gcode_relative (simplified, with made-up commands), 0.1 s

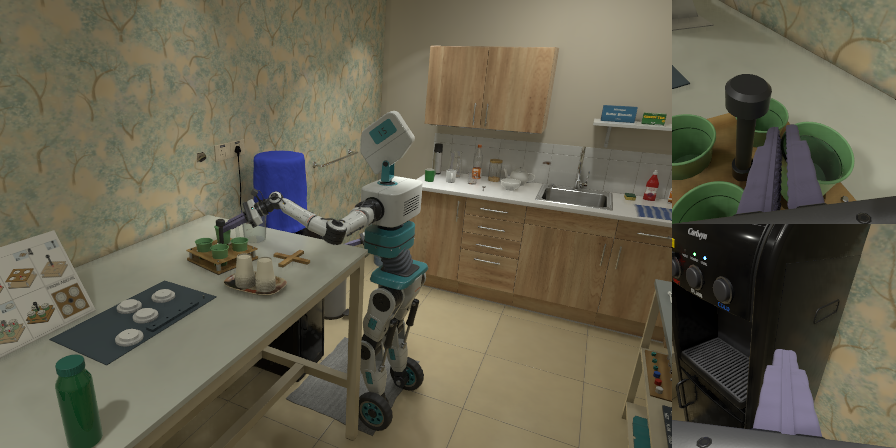R 490 -269 777, 72 64 -28, 67 -75 0, 0. L 460 728 1199, 63 64 -44, 78 -55 30, 7. Base. Camera -999 2051 1920, 52 -78 -34, -83 -56 2

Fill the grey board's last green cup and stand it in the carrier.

T1 G91 G1 X0.0 Y0.0 Z0.0 A0.0 B0.0 C0.0 S0.3
T2 G91 G1 X0.0 Y0.3 Z-8.0 A0.0 B0.0 C0.0 S0.3
